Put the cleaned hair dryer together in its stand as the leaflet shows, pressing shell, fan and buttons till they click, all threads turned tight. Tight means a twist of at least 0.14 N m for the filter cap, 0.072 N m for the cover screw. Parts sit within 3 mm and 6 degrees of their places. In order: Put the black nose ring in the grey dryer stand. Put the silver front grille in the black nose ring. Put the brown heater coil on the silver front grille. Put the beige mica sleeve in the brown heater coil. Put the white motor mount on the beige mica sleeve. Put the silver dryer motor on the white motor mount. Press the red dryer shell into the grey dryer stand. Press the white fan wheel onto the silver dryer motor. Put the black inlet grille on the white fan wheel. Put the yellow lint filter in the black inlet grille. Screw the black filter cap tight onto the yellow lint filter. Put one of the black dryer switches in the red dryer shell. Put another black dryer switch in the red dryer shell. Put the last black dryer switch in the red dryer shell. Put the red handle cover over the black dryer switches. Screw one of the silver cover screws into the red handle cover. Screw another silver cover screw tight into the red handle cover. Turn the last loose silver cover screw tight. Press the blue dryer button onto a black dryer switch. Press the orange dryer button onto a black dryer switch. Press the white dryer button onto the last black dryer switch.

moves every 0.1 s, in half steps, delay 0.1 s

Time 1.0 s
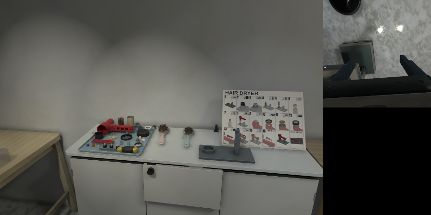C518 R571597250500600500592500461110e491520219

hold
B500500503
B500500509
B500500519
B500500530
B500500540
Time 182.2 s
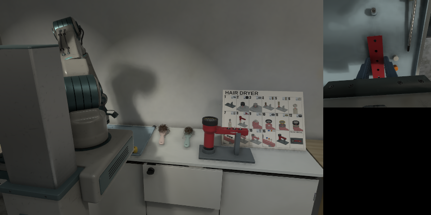C518 R420631528500600501479501402031e402489498

R564438484
R586440475
R599444471e552456481
R603450471e552462483
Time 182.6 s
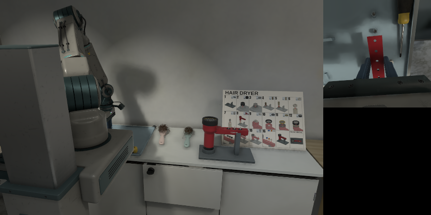C518 R434618524499600501479501402031e412479493

R603454471e557466485
R605458470498498498500
R607460468
R607462468
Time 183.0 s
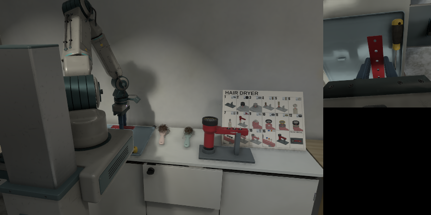C518 R456609519500600500480500402031e423473490

R607462468
R609464470
R609466470
R609470468
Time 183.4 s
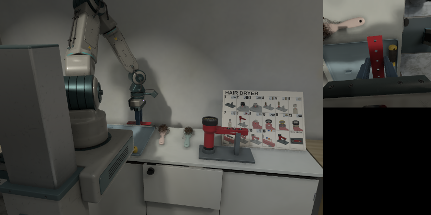C518 R477602512500600500480500402031e436469488

R609470468
R609470470
R609472470
R611474470e556510499
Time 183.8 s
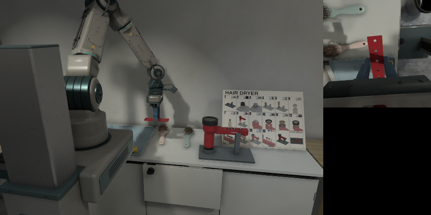C518 R499595506500600500480500402031e448469486

R613476469e556514499
R611476470e560516498
R611476468e564518496
R611478468e566522496
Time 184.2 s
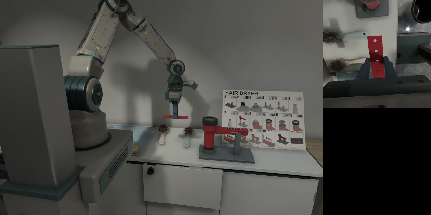C518 R522590500500600500480499402031e460472485

R611482468e568526495
R613484469e570530495
R613486469502498498500e572534493
R613490469
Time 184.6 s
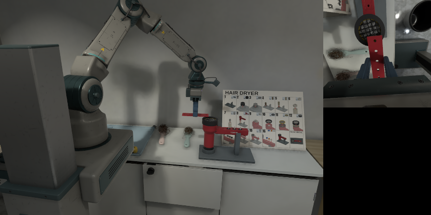C518 R545587493500600499480499402031e474479485

R613494467
R613498467
R609506470
R599514473
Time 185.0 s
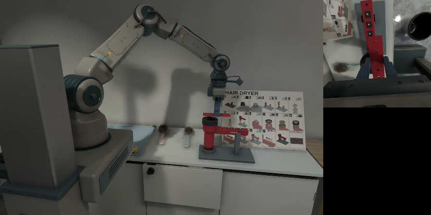C518 R567586487500600500481500402031e490489481

R576526478
R551534485
R525536493
R510534499
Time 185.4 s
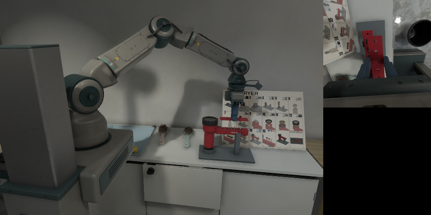C518 R581591483500600500481500402031e501498478

R502532500
R500528500
R500518500
R500508500
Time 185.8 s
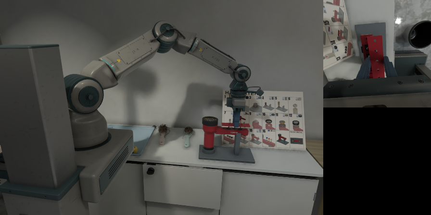C518 R582597483500600500481500402031e502501479

hold
hold
R502502516500502502500
R506504530
R508508531
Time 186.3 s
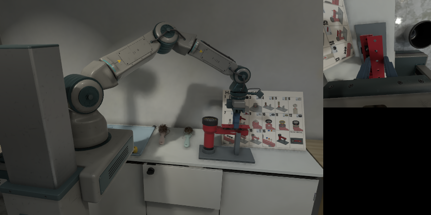C518 R582598484499600500480500402031e503503479

R505510522
R501514510
R501516504
R500516502
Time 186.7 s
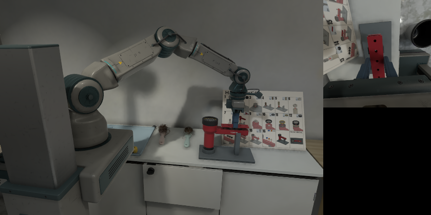C518 R583601488499600500480500402031e503506480

R500516500
R500510500
R500506500
R500502500500502500500
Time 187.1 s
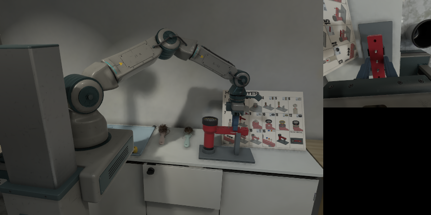C518 R583603488499600500480500402031e504507480

hold
hold
R500500500500500500500
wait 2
R500500500500500500511
hold
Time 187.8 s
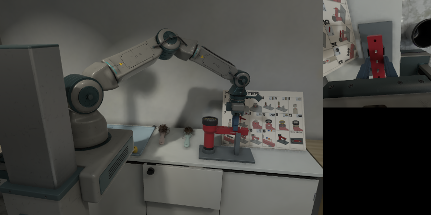C518 R583603488499600500479500402031e504507480

hold
hold
R500498500
R500486500e495498505
R498470500500496500500
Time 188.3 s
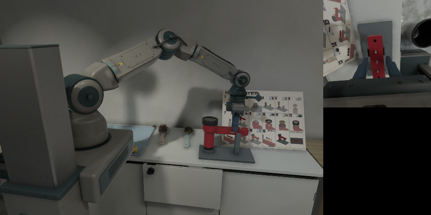C518 R583603488499600500479500402042e504507480

R492446503500480500500
R482430504500458500500
R455428512500440500500
R426436518500430500500
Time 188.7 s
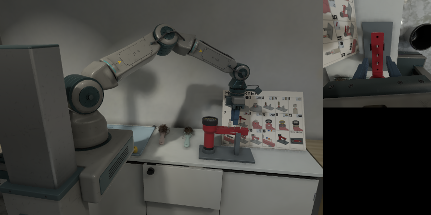C518 R581592489499600500498500400042e499497479

R402456525500424500500
R394476526500422500500
R389496528500422502500
R389506528500422502474
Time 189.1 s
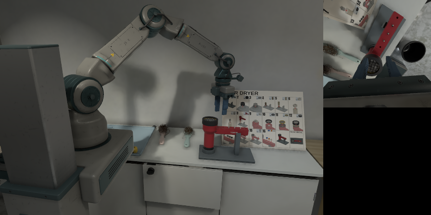C518 R562584494499600500549500413042e485481478

R389516528500422500500e443454495
R391524528500422500500
R391528528500422500500
R390530526500422500500
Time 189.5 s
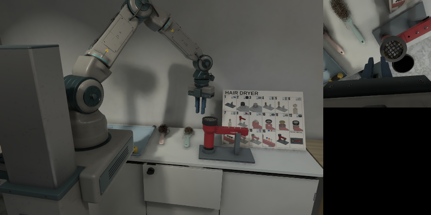C518 R539588499499600500587501452016e475472476

R392534526500422500500
R394538526500422500500
R395540528500422500500
R394540526500422500500
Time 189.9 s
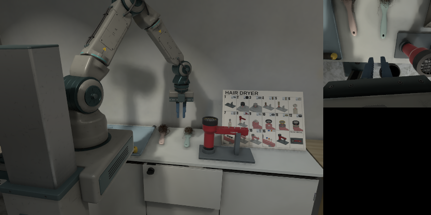C518 R518595505499600499600501505016e469468476

R394542526500422500500
R397544527500422500500
R399546527500424500500
R398546525502424500500
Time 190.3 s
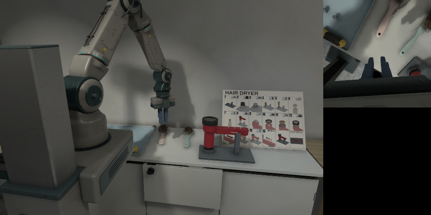C518 R497604510500600499583501556016e465469479

R398548525502422500500
R398550525500424500500
R400552525500428500500
R402552525502438500500
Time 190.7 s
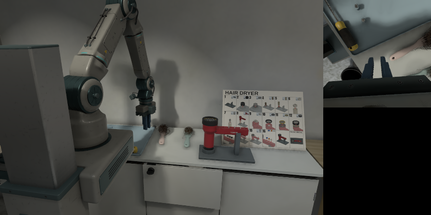C518 R476614515500600499542501591016e460474487

R414550521502462500500
R426546518
R443536515
R461526511500500502500
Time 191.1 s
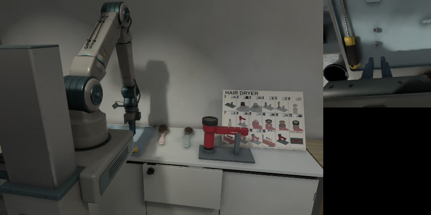C518 R459624519501600500520500598016e452481496

R480514505
hold
hold
hold
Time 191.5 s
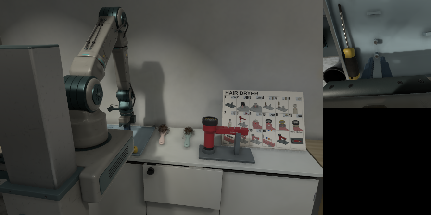C518 R455627520500600500520500598016e451482498

hold
R500514500
R500528500
R500532500
R500524500
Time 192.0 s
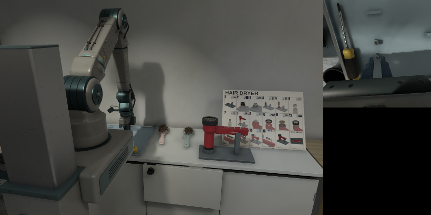C518 R456630520500600500520500598016e452486500

R500514498
hold
hold
R500500500
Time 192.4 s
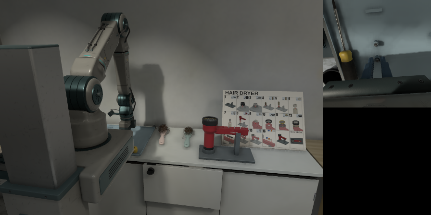C518 R456633520500600500520500598016e452488501

R500500500500502500484
hold
hold
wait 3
R500486500
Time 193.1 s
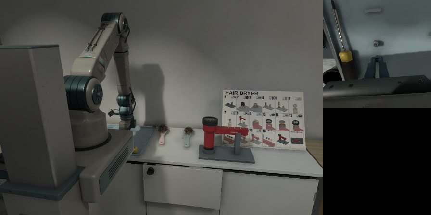C518 R456633520500600500521500598007e452488501

R502468500
R508446497
R517430494e492442455
R537418491e503434441
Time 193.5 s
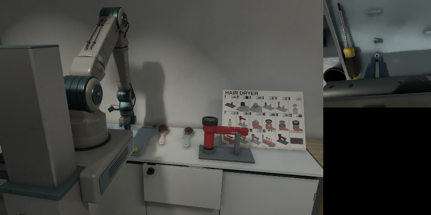C518 R457623520500600500521500598007e451479495

R555412487e519436431
R576418482e537444427
R588426479e539454430
R594438478e542466436
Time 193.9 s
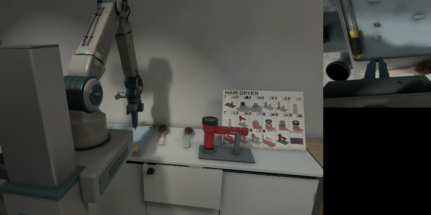C518 R471607516499600500521500598007e457468481

R598444477500498498500e541472442
R602452475
R606456474
R608462474
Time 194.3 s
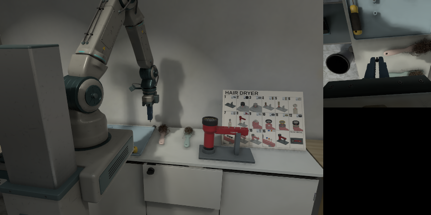C518 R491596511500600500520500598007e466463470

R608466474
R609470472
R609472472
R612476474
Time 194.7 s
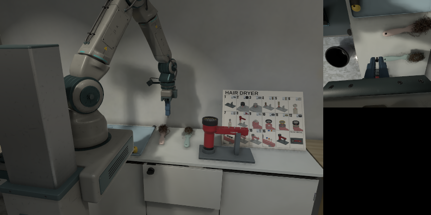C518 R513590506500600500520500598007e474464463

R612478474
R612480474
R612482474e543524490
R612486474
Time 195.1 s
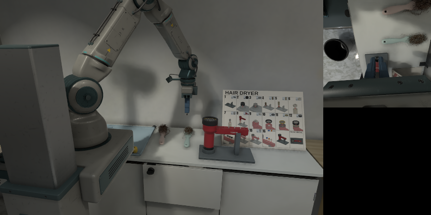C518 R536585500500600500520500598007e484468460

R612490474
R613494471
R615496471
R614500473
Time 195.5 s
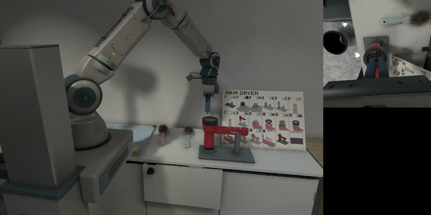C518 R559584495499600500520500598007e495476458

R614504473
R611510472
R611516472
R602526475
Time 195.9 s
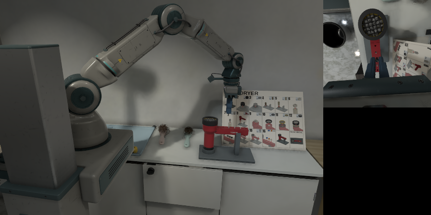C518 R581586489499600500520500598007e509490456

R586534479
R561540486
R537542493
R518538496
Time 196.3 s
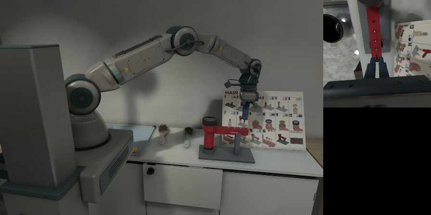C518 R595593486499600500520500598007e517506455

R506532497
R500516500
hold
hold
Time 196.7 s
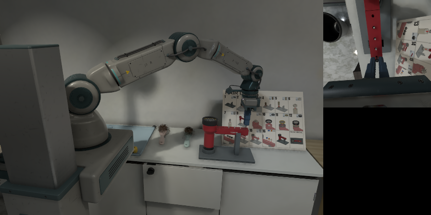C518 R595597486500600500520500598007e518508455

R500500500
hold
R500504498
R500506498
R500508498
R500506498
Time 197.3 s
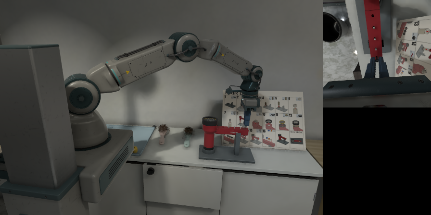C518 R595598486500600500520500598007e519509455

R498504498
R498506500
R500510500
R500512500
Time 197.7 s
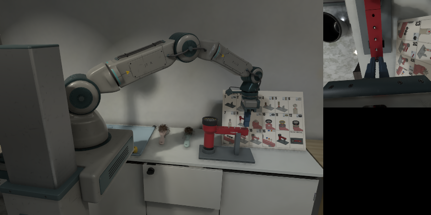C518 R595600486500600500520500598007e519509455

R500512500
R500512500
hold
R500504500
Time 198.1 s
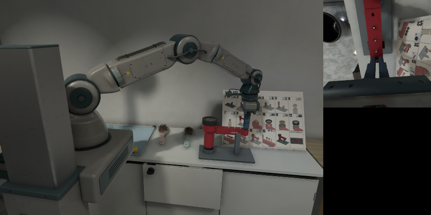C518 R595602486500600500520500598007e519510456

R500500500
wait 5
R500500500500522500500
R500502500500558500500
R500502500500588500500
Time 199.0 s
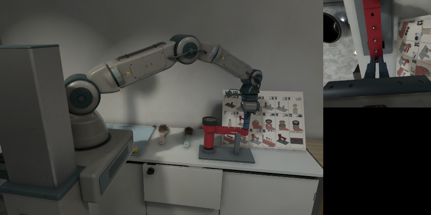C518 R595602486500600500529500596007e519510456

R500502500500598500500
R500502500500600500500
R500502500500600500500
R500502500500600502500
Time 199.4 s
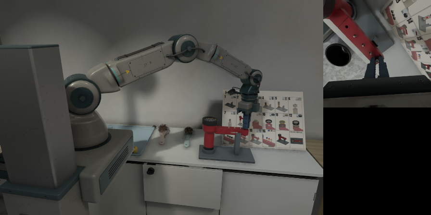C518 R595602486500600500583500556007e517510460

R500502500500598502500
R500502500500598500500
R500502500500600500500
R500502500500600500500
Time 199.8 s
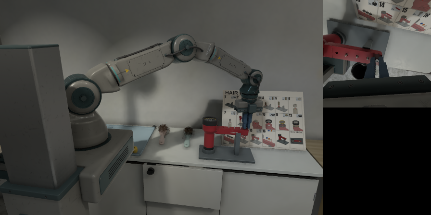C518 R595602486500600500600500490007e516511463

R500502500500600500500
R500502500500600500500
R500502498502600500500
R500502498502600502500
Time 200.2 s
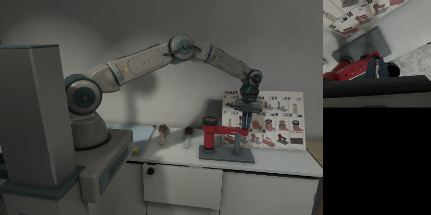C518 R595602486500600499570499428007e515512466

R500502498500600502500
R500502500500600502500
R500502500500600500500
R500502498500600500500
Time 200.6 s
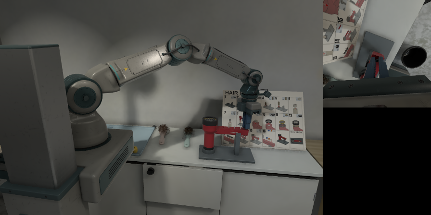C518 R595602486500600500507500400007e514513469

R500502498500598500500
R500502498500598502500
R500502498500600502500
R500500498500600500500
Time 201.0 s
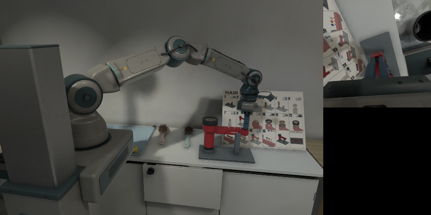C518 R595602486500600500442500419007e513515472

R500500498500600500500
R500502498500600500500
R500502498500600500500
R500502498500600500500
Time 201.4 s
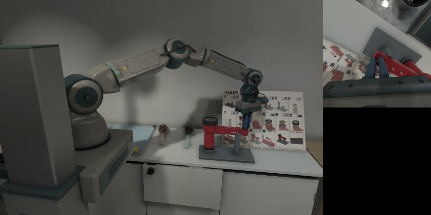C518 R595602486500600500403500476007e512516474

R500500498500600500500
R500502498500600500500
R500502498500600502500
R500502498500600502500
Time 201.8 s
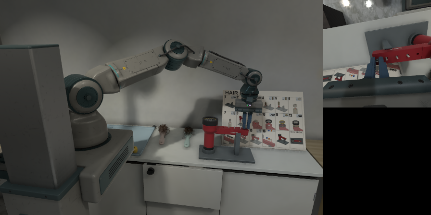C518 R595602486500600500410500544007e511518476

R500502498500584500500
R500500498500550500500
hold
hold
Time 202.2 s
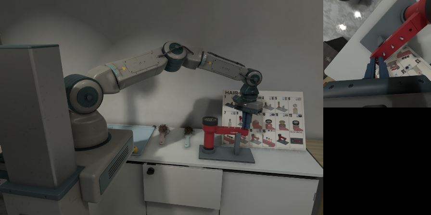C518 R595602486500600500441500581007e511519478

hold
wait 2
R500500498500498500510
R500500498500498500507
hold
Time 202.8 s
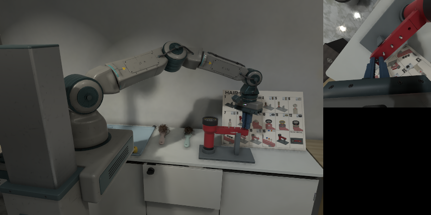C518 R595602485500600500441500581017e511519477

hold
R500496502
R498484502500498500500
R498470500500492500500
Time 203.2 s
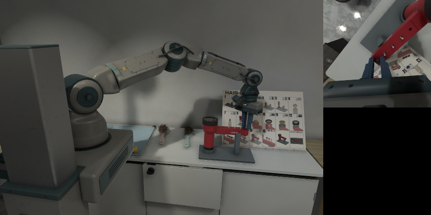C518 R595601486500600500440500580014e510518477

R492454501500470500500
R484444504498446500500
R465440511500426500500
R445444515500414500500
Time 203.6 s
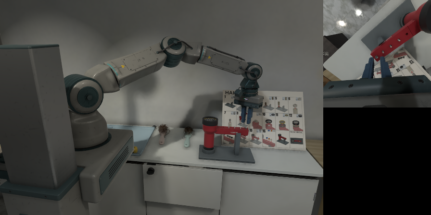C518 R593592486500600500422500562014e507509478

R428456517500408500500
R416470521498406498500
R412484521498406500500
R410492522500406500500
